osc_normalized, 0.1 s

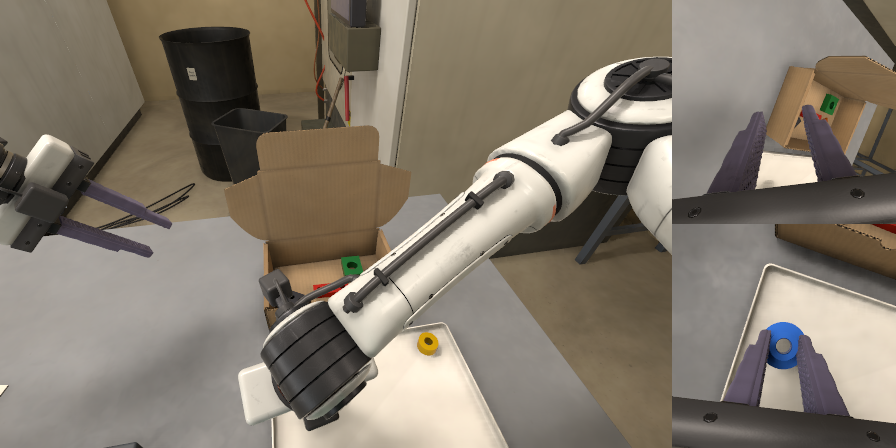R 355 -6 74, 33 6 -94, 18 -98 0, 29. L 562 199 207, 25 -56 -79, 49 -63 60, 40. Base. Head -10 40. Camera 154 -15 534, 76 -13 -64, -17 -98 0

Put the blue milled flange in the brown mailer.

[0.037, -0.010, 0.041, -0.001, 0.000, -0.007, 0.98, 0.000, 0.000, 0.000, 0.000, 0.000, 0.000, 0.37, 0.000, 0.000, 0.000, 0.000, 0.000]
